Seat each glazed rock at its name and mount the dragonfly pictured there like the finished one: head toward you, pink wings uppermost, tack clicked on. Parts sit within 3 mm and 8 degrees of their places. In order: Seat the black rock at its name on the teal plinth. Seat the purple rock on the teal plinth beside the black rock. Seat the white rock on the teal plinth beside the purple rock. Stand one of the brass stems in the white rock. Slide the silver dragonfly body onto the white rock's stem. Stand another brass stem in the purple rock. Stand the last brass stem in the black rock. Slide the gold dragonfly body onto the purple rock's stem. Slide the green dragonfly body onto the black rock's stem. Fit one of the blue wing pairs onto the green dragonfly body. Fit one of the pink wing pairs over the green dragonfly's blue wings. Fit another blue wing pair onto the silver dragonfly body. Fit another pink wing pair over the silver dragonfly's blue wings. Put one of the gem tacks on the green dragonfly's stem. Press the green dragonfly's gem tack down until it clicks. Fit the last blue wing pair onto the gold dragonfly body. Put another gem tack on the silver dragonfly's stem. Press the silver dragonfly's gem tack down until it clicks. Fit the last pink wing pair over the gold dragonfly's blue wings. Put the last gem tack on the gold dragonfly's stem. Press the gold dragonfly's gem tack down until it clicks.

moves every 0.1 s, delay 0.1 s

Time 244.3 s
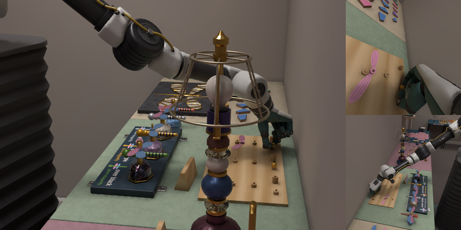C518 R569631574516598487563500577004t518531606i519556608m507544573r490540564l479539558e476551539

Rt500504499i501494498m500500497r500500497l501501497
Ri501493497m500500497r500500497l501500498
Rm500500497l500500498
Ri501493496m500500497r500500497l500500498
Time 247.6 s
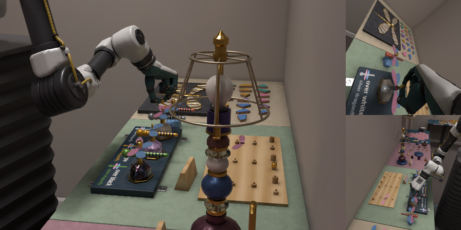C518 R490604596516598487564500577003t518533606i518557609m507545563r490542556l478542551e435572511

hold
hold
hold
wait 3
R499504500
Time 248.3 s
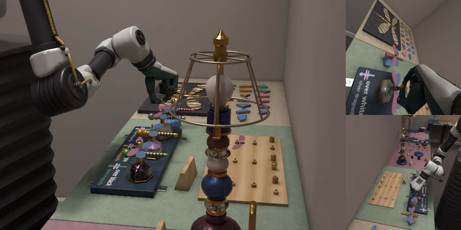C518 R491605596516598487564500577003t518533606i518557609m507545563r490542556l478542551e435572512

R500508499
R500509500
R500506501
R499504501501500500500t498502499r500501499
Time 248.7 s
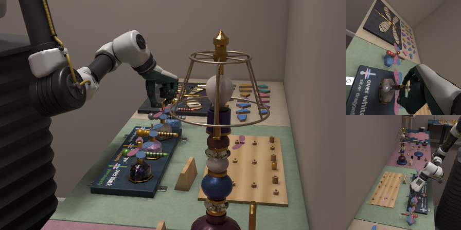C518 R491608595516598487564500577003t518533606i518557609m507545563r490542556l478542551e434572511

R499503501
hold
hold
R499499501
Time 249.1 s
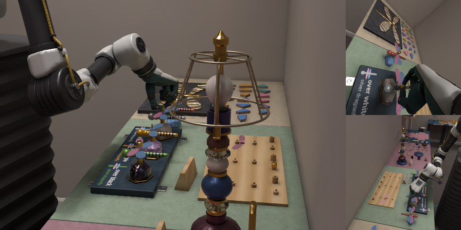C518 R491609596516598488564499577003t516533607i518557609m507545563r490543556l478542551e433572511

hold
hold
Rt500501499i501496498
Rt500500499i500499500
Rt500498500i500502500
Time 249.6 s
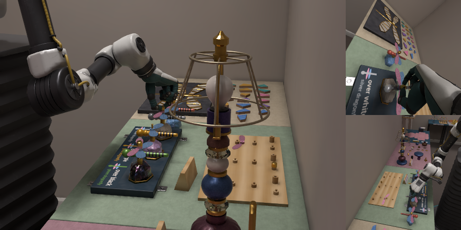C518 R491609596516598488564499577003t516533607i519557609m507545563r490543556l478542551e433572511

Rt500495502i499504500
Rt500493502i499508499m500499503r500499502l500499501
Rt500495500i499507499m500500506r500498506l501497503
Rt501500498i500504499m500500506r500499504l500499504
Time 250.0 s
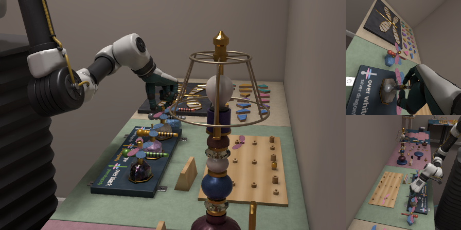C518 R491609596516598488564499577012t516527608i518563609m507544565r490542557l478541551e433572511

Rm500500506r500498504l500499503
Ri500499500m500499505r500499505l500499505
Rm500499504
Rt500501500l501500504
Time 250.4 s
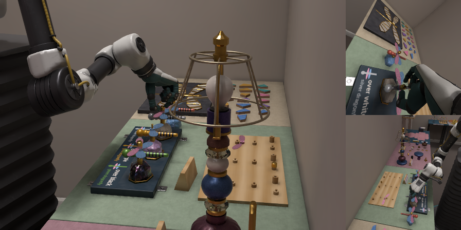C518 R491609596516598488564499577012t517528606i518565608m507544572r490540562l478539556e433572511

Rr500500502l501500502
hold
R500498501
R500494501
R499489501t501505500i501495500m500500501
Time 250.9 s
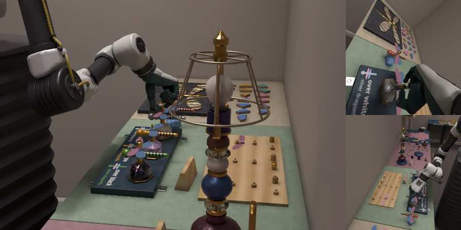C518 R491609596516598488564499577010t517529606i517565608m507543573r490540566l479539560e433572511

R499489501500500501500
R499492501501500503500t500504500i501495500
R500494500503500505500i501495500
R500494499505500506500i500495500
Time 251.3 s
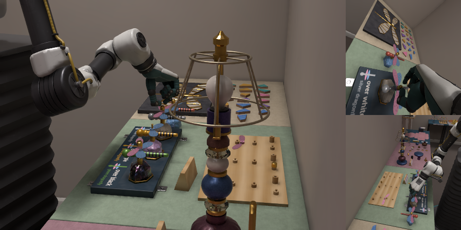C518 R491606596514598489564500577003t518534606i519560608m507543574r490540566l479539560e438570509

R500493499506500508500t500502500i500495500
R500494500506500508500t500503500i500495499
R499495500505500507500t500503500i501495499
R499496501504500505500t500503500
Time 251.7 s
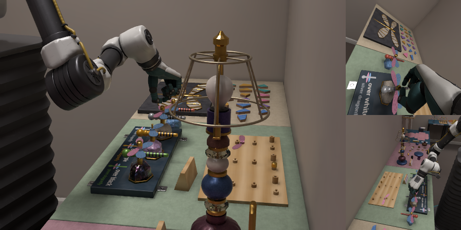C518 R491604595504600497564500577000t518536606i519553608m507543574r490540566l479539560e449562501

Rt500503500i500498500
Rt500504500
Rt500504500
Rt500505500
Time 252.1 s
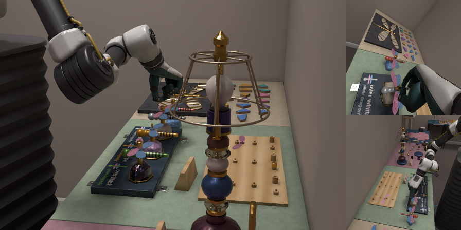C518 R490603595500600500563500577000t517539607i519551608m507543574r490540566l479539560e451560500

Rt501502498i501497498m500500499r500500499l500500499
Rm500500497r500500498l500500498
Rt501502498r500500497l500500497
Rm500500497r500500497
Rm500500497l500501498
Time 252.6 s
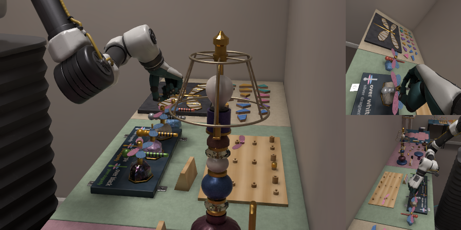C518 R490603595500600500563500577000t518540606i520551607m507543572r490540563l479539557e451560500

Rr500501498
Rm500501498l500501499
Rt500502499i500498499
hold
R499504501
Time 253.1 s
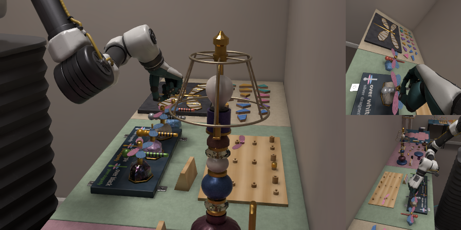C518 R490603595500600500563500577000t518540606i520551608m507544568r490541561l478540556e451560500

R498509501
R499510501
R499507501i500499499
R500506501500500500500t500501499
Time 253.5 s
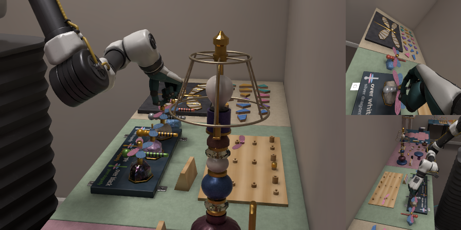C518 R490607595500600500563500577000t518540606i519551607m507544568r490541561l478540556e448562501

R499506501t501506497i501495497
Rt503516490i504485490
R499505500t504524482i505479483m500500498r499501498l500501498
Rt505526481i506477481m500500497r500500497
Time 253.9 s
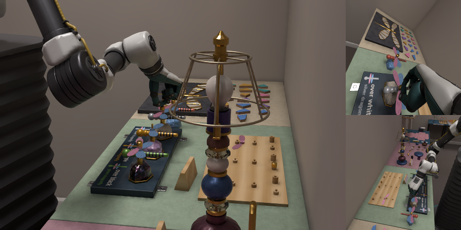C518 R490607596501600500563499577000t517540605i520551606m507544568r490541561l478540555e447563501

Rr500501497l501501498
Rm500500497r500501497l500501498
Rl500501498
R500507499m500501498
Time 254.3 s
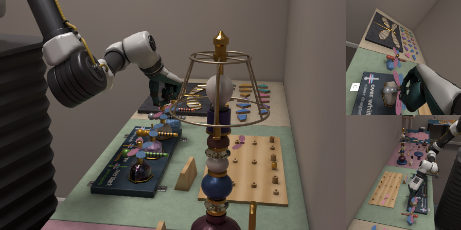C518 R490607596501600500563499577000t517541605i519551606m507544565r490542557l478542552e448562501

R500509498r500501499l500500499
R500511496
R500514495
R500515495
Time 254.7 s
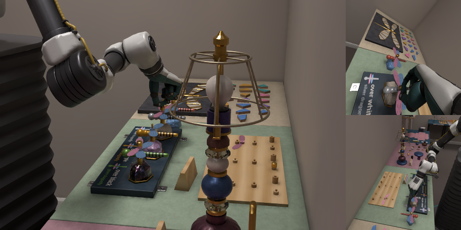C518 R490608596501600501563498578000t517541605i519551606m507545563r490543556l478542551e448562501

hold
hold
R500509497
R500503498
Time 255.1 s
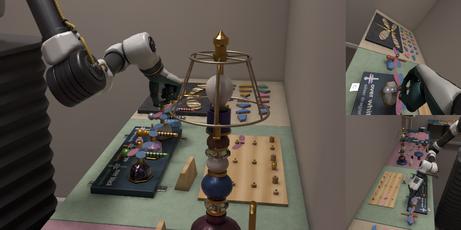C518 R490608596501600501563499578000t517541605i519551606m507545563r490543556l478542551e448562501

R499497499
R499491501
R498486502t505525480
R498485502i506477480
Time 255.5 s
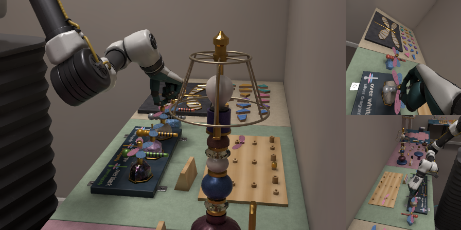C518 R491605595500600500564500577000t517542606i519551607m507545563r490543556l478542551e450561500

Rt505523481i506478481
R499496501t504523482i505479482
Ri505479483
Ri505479482
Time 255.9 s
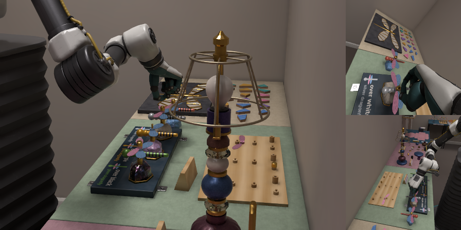C518 R490603595500600500564500577000t517542606i519551607m507545563r490543556l478542551e451559500

Rt504521484i505481484m500500499r499501499l500500499
Rt503516488i504485488m500501497r499501498l500501498
Rt502513490i503488491
Rt502510492i503491493m500501497r500501498l500501498
R500499500500501500500t502508493i503493494
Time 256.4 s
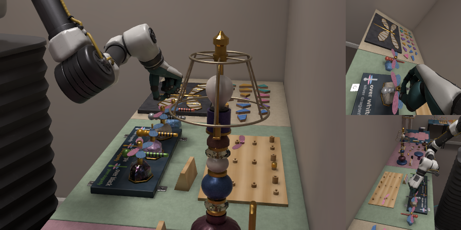C518 R490603595500600500563500577000t517541606i519551607m507546560r490544554l477543549e452559500

R504498499500503500500t501500498i501501498m500498503r500499502l501498502
R508497498500507500500t500489500i499514501m499498507r500498507l502497507
R513499497500511500500t499482502i498520502m499498513r500497511l501497508
R518502496500514500500m500499508
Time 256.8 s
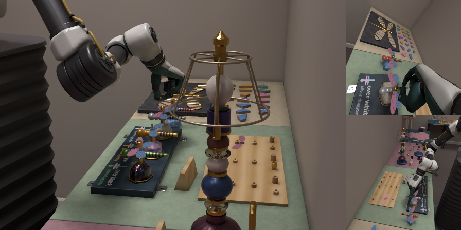C518 R493603594500600500570500571006t517532606i519563607m506544567r490541561l479540555e453558500

R522505494500516500500t500491501m500500506
R524507493500519500500t500498500i499502500m500500504r500500502l500500502
R525508493500520500500i500499500
R525509493499520499500t500501500
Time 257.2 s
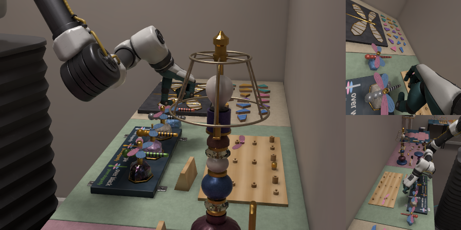C518 R503606591499600500586501551019t517523607i517570608m506543574r490541565l478540558e454560502

R525508494499520499500l501500501
R524509493500520500500t500501500i500499500
R524509493500520500500
R525510493499519499500t500501500l500500501
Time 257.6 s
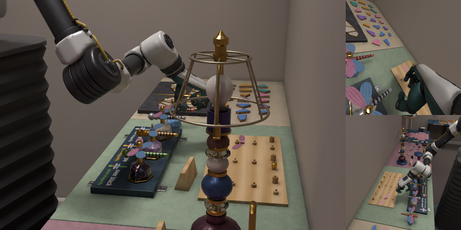C518 R514610588499600500597501525017t517524607i517569608m506543574r490541566l479539559e454562509

R525510493499520499500t500501500i500499500
R525510493500520499500
R525510493500520499500
R525510493500519500500
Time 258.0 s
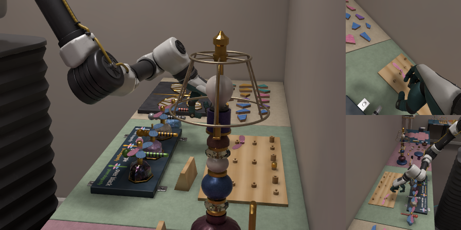C518 R524614585500600500600500497016t517525607i517568608m506543575r490541566l478539560e455565517

R525511492500519500500
R525511492500520499500
R525512493499520499500
R523511493499519500500
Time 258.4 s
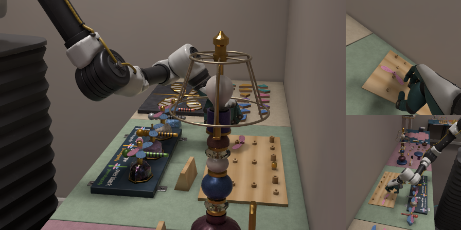C518 R534619582500600500596500473016t517525607i517568608m506543575r490541566l478539560e457566524

R520511494500517500500
R517510495500514499500
R513509496500510499500
R508507497500506499500
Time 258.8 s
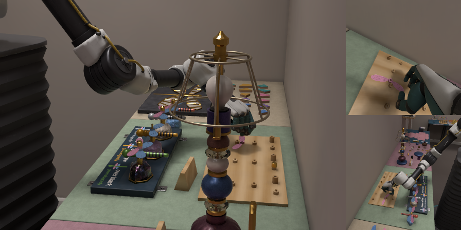C518 R543625579500600500587500451016t517525607i517568608m506543575r490541566l478539560e460565538

R503503498500503500500
hold
hold
hold
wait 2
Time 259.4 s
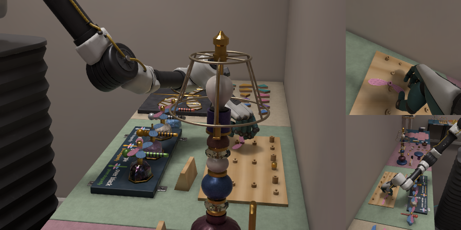C518 R544626579500600500586500449016t517525607i517568608m506543574r490541566l478539560e461565539

hold
R498498499
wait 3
R499503500
R499509500500499499500
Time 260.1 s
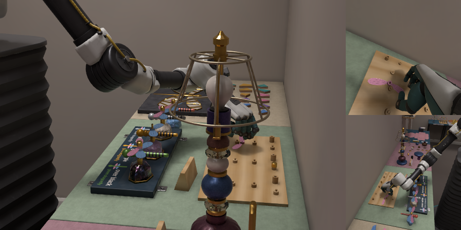C518 R543626579500600500586500449016t517525607i517568608m506543575r490541566l478539560e460565539

R498513500
R499512500
R499509500
R499506500
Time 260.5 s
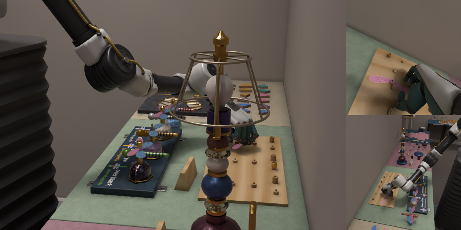C518 R544631578500600500586500450016t517525607i517568608m506543575r490541566l478539560e459566541

R499503500
hold
hold
Rt500504500i500495500
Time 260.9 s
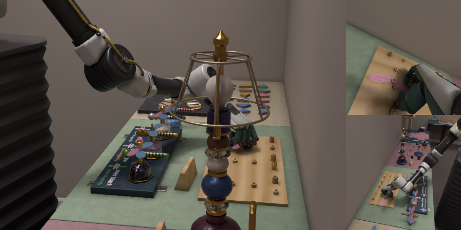C518 R544633578500600500586500450016t517525607i517568608m506543574r490541566l478539560e459566542

hold
hold
Rt501503500i501495501
hold
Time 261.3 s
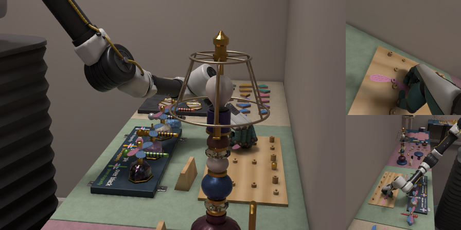C518 R544633578500600500586500450010t517529606i518563607m506543574r490541566l478539560e459566542

Rt500502500i500495500
Rt500503500i500495500
Rt500503500i500495500
Rt500500499i500499499
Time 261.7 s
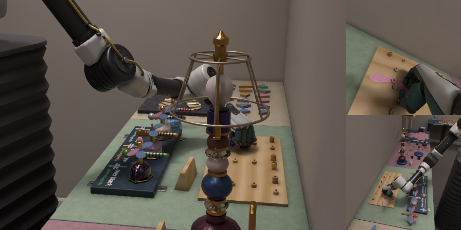C518 R544633578501600500586500450005t517531607i518559608m506543574r490541566l478539560e459566542

Rt501502498i501497498m500500497r500500498l501500498
Rr500500497
Rt500504498i501496498m500500497l501500497
Rm500500497r500500497
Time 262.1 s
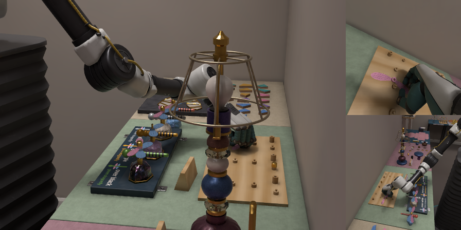C518 R543633578500600500586500450004t519532606i519559608m506543572r490541563l479540557e459566542

Rm500500497r500500497l500500498
Rm500500497l500500498
Rm500500497r500500497l500500498
R499496500
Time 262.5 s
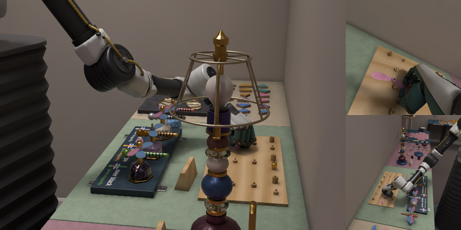C518 R543633578500600500586500450004t518532607i519559608m506543568r490540561l479540555e459566542

R499491500m500500497r500501498l500501498
R500486500
R500484500
R496484499m500501499r500501499l500501499
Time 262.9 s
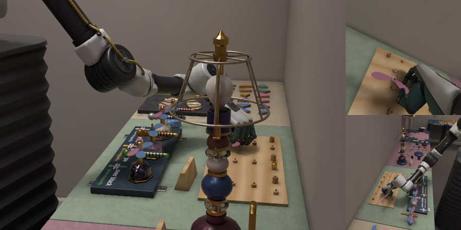C518 R543630578500600500586500450004t518532607i519559608m506544565r490541558l478541553e459565540

R489484496
R479483491500499500500
R468481486500498500500
R460479483500497500500
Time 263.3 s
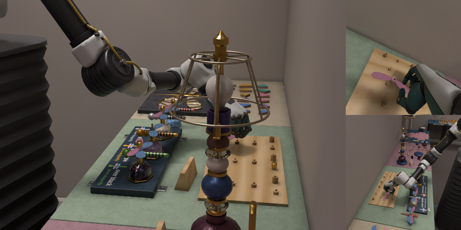C518 R536623575501600500587499451005t518532606i519559608m506544564r490542558l478541552e458566528

R454478481500496500500
R451478479500496500500
R449479479500497500500
R449480479500497500500
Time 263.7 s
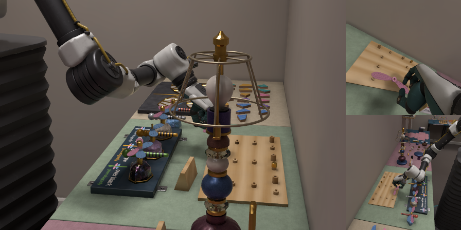C518 R517614567502600500589499455005t518532606i519559608m506544564r490542558l478541552e453563508

R449481479500496501500
R449481479500496501500
R450482479500497500500
R452485481500497500500
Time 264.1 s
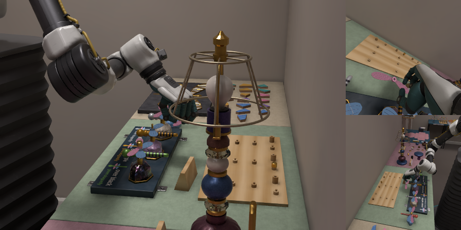C518 R497607558502600501592499460005t518532606i519559608m506544564r490542558l478541552e447557491

R457488483500497500500
R466492487500498501500
R476497492500498501500
R485500496
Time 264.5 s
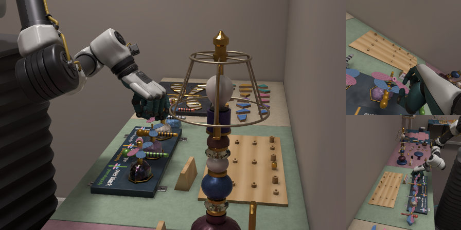C518 R482604552501600501593499463005t518532606i519559608m506544564r490542558l478541552e434556484

hold
R498500501
hold
hold
hold
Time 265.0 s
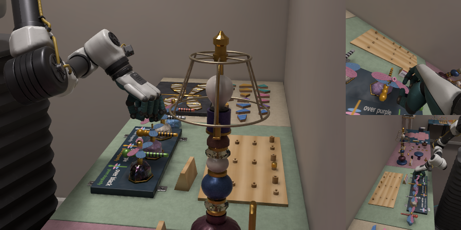C518 R481604551501600501593499463005t518532606i519559608m506544564r490542558l478541552e431557484

hold
R499499503
hold
R499500503
hold
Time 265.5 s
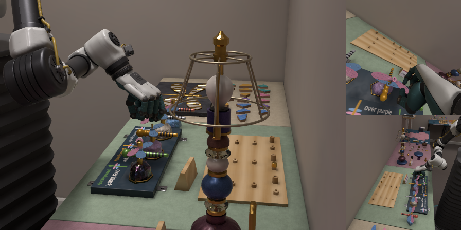C518 R481604552501600501593499463005t518532606i519559608m506544564r490542558l478541552e431557484

hold
hold
Rt498502499
hold
hold
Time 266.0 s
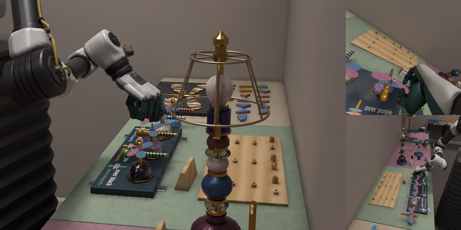C518 R481605552501600501593499463005t518532607i519559608m506544564r490542558l478541552e430558484

R499500501499499501500
R499502501497498502500t501503498i501495498
R499503500495497502500
R499503501495496502500t501502499i500498500
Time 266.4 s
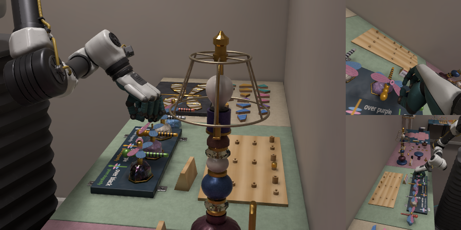C518 R480605552499600499594500465000t517535605i519555606m506544564r490542558l478541552e431558485

R499504501496497502500t500503501i500498502m500499510r500498508l501498507
R500505502i500498502
R500505501t500503501i500498501
R499504501t500504500i500498500
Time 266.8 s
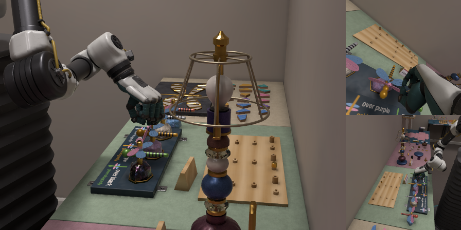C518 R480608551497600494595501468000t518537606i520552608m506543573r490540565l479539558e430560487

Rt500504500
Rt500504500
Rt500500499
Rt500499499i500499499
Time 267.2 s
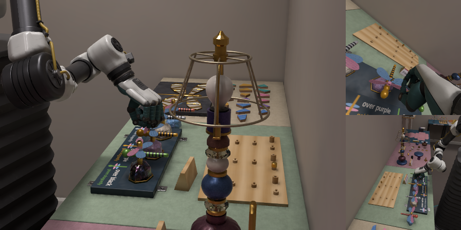C518 R480609551497600494595501468000t518540607i519552608m506543574r490540566l479539559e429560487

Rt500499500i500500499
Rt500497500i500503500
Rt500492500i499510500
Rt500486501i498516500
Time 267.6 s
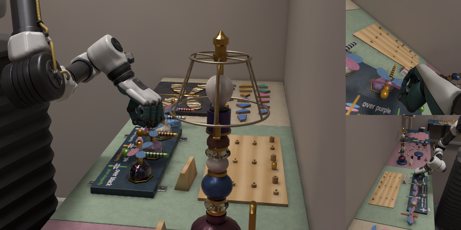C518 R480609551497600494595501468000t517538606i519554608m506543574r490540566l479539559e429560487

Rt500489501i498513500
hold
Rt500498500
hold
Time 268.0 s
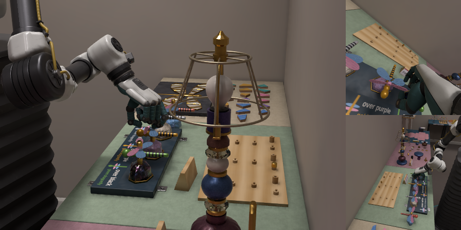C518 R480609551497600494595501468015t517526607i517568608m506543574r490540566l479539559e429560487

hold
hold
hold
hold
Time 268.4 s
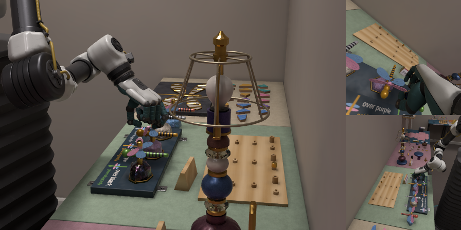C518 R480609551497600494595501468016t518525607i517568608m506543574r490540566l479539559e429560487

hold
hold
hold
hold
